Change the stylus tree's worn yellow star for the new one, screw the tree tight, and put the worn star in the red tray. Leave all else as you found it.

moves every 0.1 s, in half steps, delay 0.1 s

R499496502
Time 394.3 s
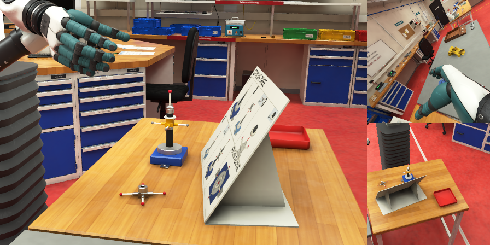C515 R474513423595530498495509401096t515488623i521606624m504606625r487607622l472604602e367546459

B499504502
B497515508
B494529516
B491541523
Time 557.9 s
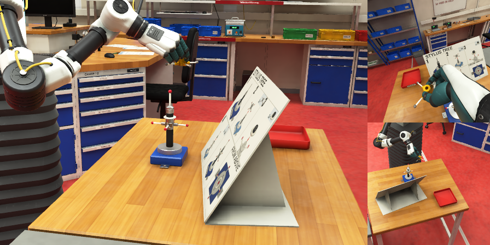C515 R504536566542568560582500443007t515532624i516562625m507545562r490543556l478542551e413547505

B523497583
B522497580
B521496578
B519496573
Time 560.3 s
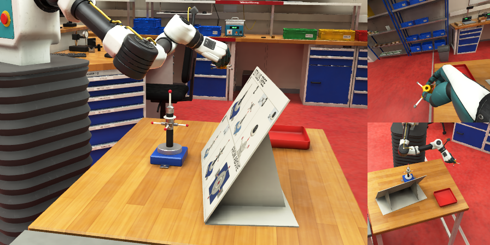C515 R540552625534568565589500454007t515532624i516562625m507545562r490543556l478542551e467532533

R569552438500534500500
R571554437500534500500
R571554437500534500500
R571554437498534500500
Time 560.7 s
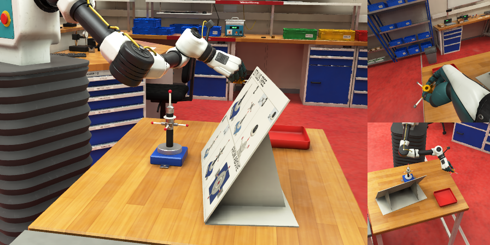C515 R554563612547568556576501436007t515532624i516562625m507545562r490543556l478542551e464539537

R571552437498534500500
R571552437500534498500
R571552437500534498500
R571552437500534498500
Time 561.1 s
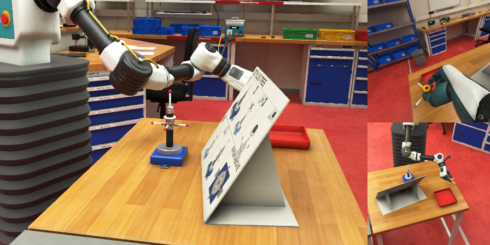C515 R567573600557568546563500422007t515532624i516562625m507545562r490543556l478542551e463546545

R571550437500534500500
R570550440500534498500
R564546443500532498500
R554538452500528498500t502510498i501488496
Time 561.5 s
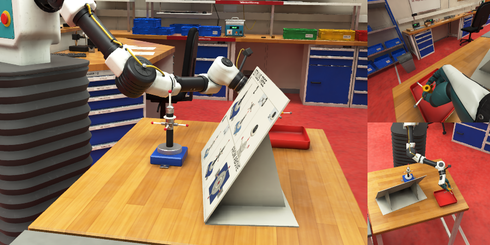C515 R581583588565568532544500410007t515532624i516562625m507545562r490543556l478542551e466550559

R532520471
R512506489500508500500
hold
hold
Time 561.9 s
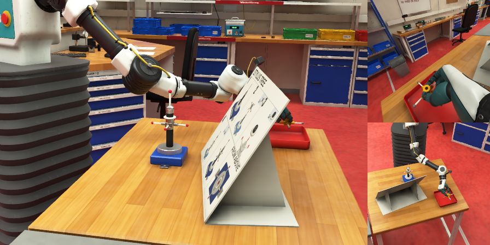C515 R586587584568568527537500407007t516531625i515562625m507545562r490543556l478542551e469549565

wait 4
R496494501
hold
hold
R496494499
hold
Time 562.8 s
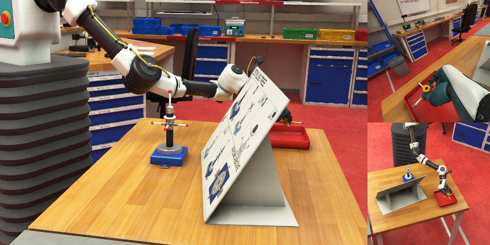C515 R586586584568568527537500407007t516531625i515562625m507545562r490543556l478542551e469549565

hold
R496512501
R497530503500498500500
R497546503
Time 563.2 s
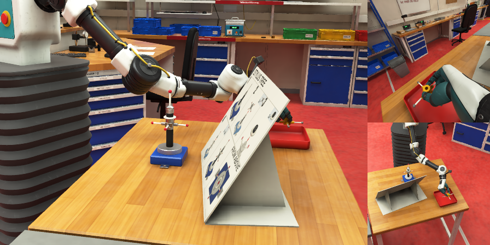C515 R586588584568568527537500407007t516531625i515562625m507545562r490543556l478542551e468550566

R496546501
R496540499
R496530501
R496514501
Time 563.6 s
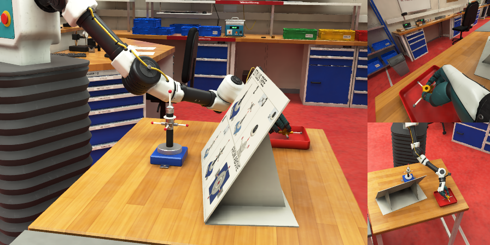C515 R586597584567568528538500408007t516531625i515562625m507545562r490543556l478542551e468551571

R496502501t501512497i502489497
hold
hold
hold
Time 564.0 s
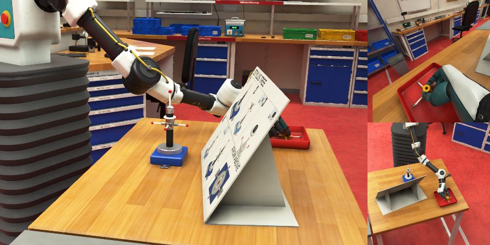C515 R585599584567568528538500408007t516532625i516562626m507545562r490543556l478542551e468551571

Rt500505498i500494498
Rt500499500i500499500
R498492500t500498500i500502500
R498488500t500496500i500504500
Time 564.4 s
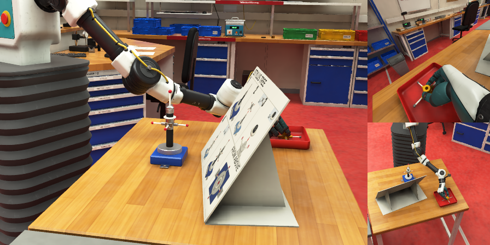C515 R585599584567568528538500408009t515530625i515563626m507545562r490543556l478542551e468551571

R498476500t500490500i500510500m500500502r500499502l500499501
R496462499t500479500i500521500m500499507r500500504l500500503
R495442497t500470500i500530500m500498508r500499504l500499503
R489428499t500467498i500532498m500499508r500497505l501498506
